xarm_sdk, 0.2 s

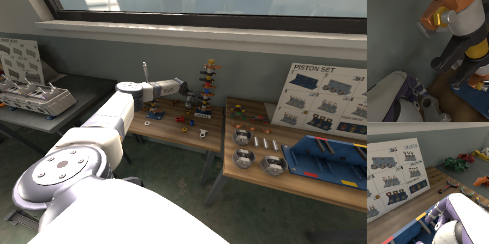R 579 -301 323, 32 38 -87, 77 -64 0, 22, tips 15 21 125, 15 73 126, 7 44 74, -10 40 66, -21 39 60. L 738 420 27, 0 0 -100, -100 0 0, 32, tips 15 -14 124, 15 -79 125, 6 -44 68, -10 -40 60, -21 -40 55. Base. Head 35 46. Camera 117 46 584, 57 40 -72, 57 -82 0
right.set_servo_cartesian([579.4, -301.5, 323.4, 179.8, -30.1, 50.2])
right.set_gripper_position(194)
right.move_thumb(15.5, 21.3, 124.6)
right.move_index(15.1, 72.5, 125.8)
right.move_middle(6.6, 43.8, 73.8)
right.move_ring(-10.0, 40.0, 65.8)
right.move_little(-21.1, 38.9, 59.7)
left.set_servo_cartesian([737.7, 420.5, 27.2, -180.0, 0.2, -90.1])
left.set_gripper_position(286)
left.move_thumb(15.1, -13.9, 124.2)
left.move_index(15.3, -78.6, 125.3)
left.move_middle(6.1, -43.7, 68.2)
left.move_ring(-10.0, -40.0, 60.5)
left.move_little(-21.2, -39.8, 54.7)
base.move(0.0, 0.0, 0.0)
head.move(35.0, 46.0)

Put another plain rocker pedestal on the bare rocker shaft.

right.set_servo_cartesian([578.9, -301.6, 323.7, 179.7, -30.1, 50.3])
right.set_gripper_position(193)
right.move_thumb(15.5, 20.8, 124.6)
right.move_index(15.1, 72.4, 125.8)
right.move_middle(6.6, 43.9, 74.0)
right.move_little(-21.6, 38.8, 59.7)
left.set_servo_cartesian([720.8, 423.2, 48.8, -180.0, 0.2, -86.6])
left.set_gripper_position(155)
left.move_thumb(16.1, -33.6, 121.2)
left.move_index(17.1, -59.1, 122.2)
left.move_middle(6.1, -43.7, 66.1)
left.move_ring(-10.0, -40.6, 58.4)
left.move_little(-21.0, -39.9, 53.4)
base.move(-0.1, 0.2, 0.0)
